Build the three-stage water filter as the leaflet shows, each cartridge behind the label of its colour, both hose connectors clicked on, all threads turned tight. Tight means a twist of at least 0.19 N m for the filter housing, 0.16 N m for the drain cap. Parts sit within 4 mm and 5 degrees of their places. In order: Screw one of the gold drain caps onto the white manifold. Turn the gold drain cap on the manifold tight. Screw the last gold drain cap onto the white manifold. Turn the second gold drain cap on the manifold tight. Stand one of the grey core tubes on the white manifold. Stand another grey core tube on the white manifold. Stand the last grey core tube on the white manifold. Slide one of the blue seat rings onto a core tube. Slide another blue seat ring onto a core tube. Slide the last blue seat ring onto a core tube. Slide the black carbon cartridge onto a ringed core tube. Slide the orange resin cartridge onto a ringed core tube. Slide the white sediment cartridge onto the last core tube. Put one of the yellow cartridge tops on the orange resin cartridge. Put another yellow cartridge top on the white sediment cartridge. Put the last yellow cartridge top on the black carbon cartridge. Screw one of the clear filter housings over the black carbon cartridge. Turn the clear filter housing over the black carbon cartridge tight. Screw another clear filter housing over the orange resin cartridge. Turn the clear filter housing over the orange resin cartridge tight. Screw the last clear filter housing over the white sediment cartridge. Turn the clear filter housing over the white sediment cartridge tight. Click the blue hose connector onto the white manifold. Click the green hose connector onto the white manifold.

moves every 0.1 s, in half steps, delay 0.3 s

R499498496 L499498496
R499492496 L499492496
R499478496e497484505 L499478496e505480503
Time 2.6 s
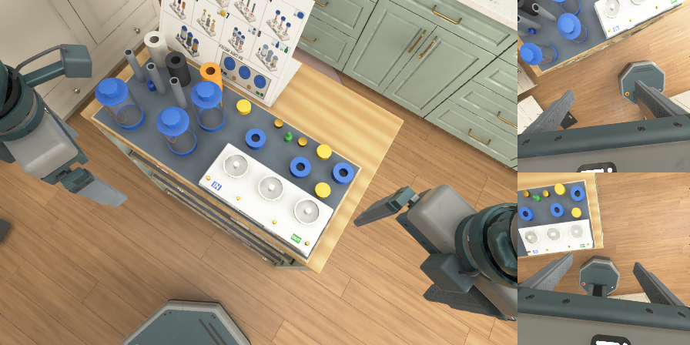C573 R555613252500600500567500426128e566559169 L439616284500600500567500426128e355549266

R499460496e497466505 L499460496e505462503
R499446496e497452505 L499444496e505446503
R499442496e497450505 L499442496e504444501
R499448496e499452504 L499446496e505448503
R499462496e499462504 L501462496e505458505
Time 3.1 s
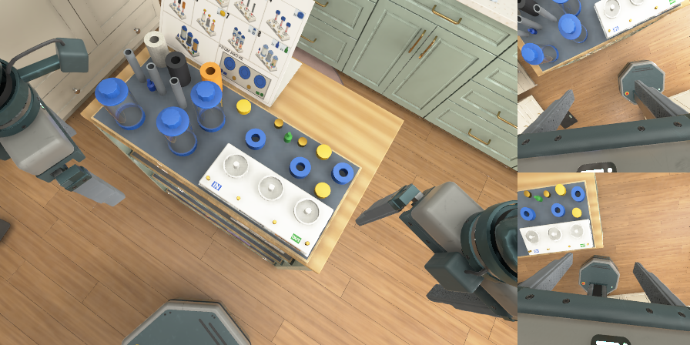C573 R555610252500600500567500426128e566556169 L438613284500600500567500426128e355546265

hold
L500494498
hold
hold
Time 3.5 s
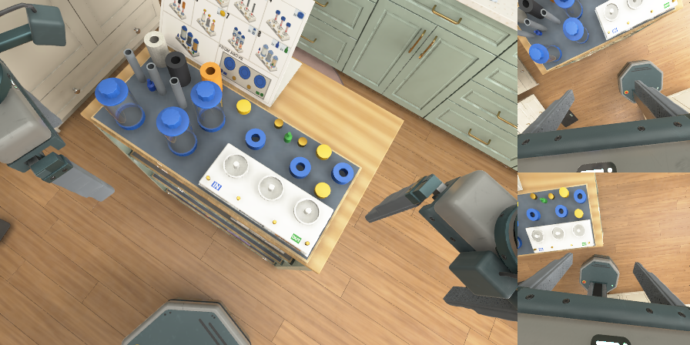C573 R555600252500600500567500426128e566547169 L438604284500600500567500426128e355537265

R499496496
hold
B501502501
B505509507
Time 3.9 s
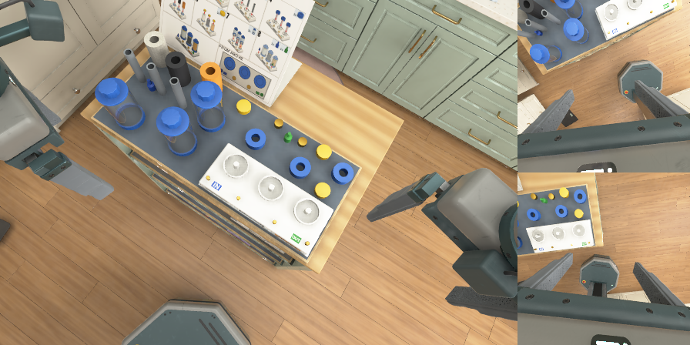C573 R555600252500600500567500426128e566546169 L438603285500600500567500426128e355536266

L500498498 B512520516
B519532525
B524542533
B528550539
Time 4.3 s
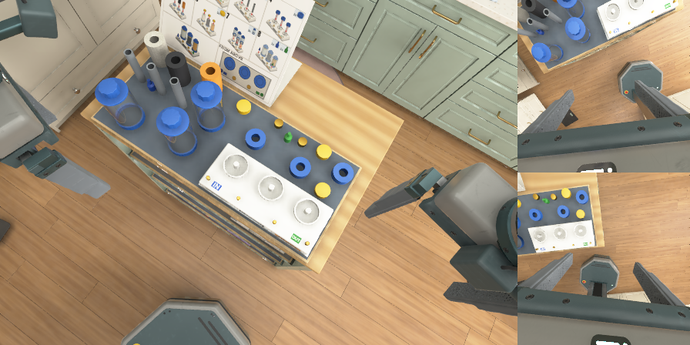C573 R553600255500600500568500426128e565546171 L436603286500600500568501426128e354536266

B531555542
B531556543
B529554542
B527549538
